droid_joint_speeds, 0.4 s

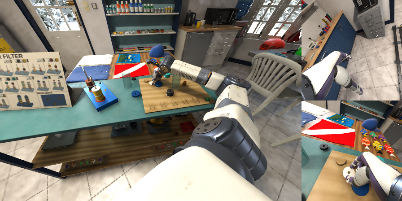R joints 32 79 -28 101 55 -64 72, 566 -502 28, 23 24 -94, 72 -70 0, 15, tips 15 25 124, 15 67 126, 6 43 68, -10 40 60, -21 40 54. L joints 83 135 -59 105 67 -98 61, 100 731 204, 0 0 -100, 12 -99 0, 96, tips 15 12 123, 21 -106 124, 4 -106 125, -13 -107 122, -28 -104 102. Torso joints 531. Base. Head -43 44. Camera 110 -56 446, 53 -49 -69, -68 -73 0

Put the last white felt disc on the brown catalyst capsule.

[0.56, -0.29, -0.05, 0.01, -0.06, -0.58, -0.08, 0.95, -0.002, -0.019, 0.008, -0.004, 0.018, 0.005, 0.000, 0.003, -0.006, 0.000, 0.002, -0.003, -0.001, 0.002, -0.006, 0.00, 0.00, 0.00, 0.00, 0.00, 0.00, 0.00, 0.00, 0.000, 0.000, 0.000, 0.000, 0.000, 0.000, 0.000, 0.000, 0.000, 0.000, 0.000, 0.000, 0.000, 0.000, 0.000, 0.000, 0.000, 0.000, 0.000, 0.00, 0.00]
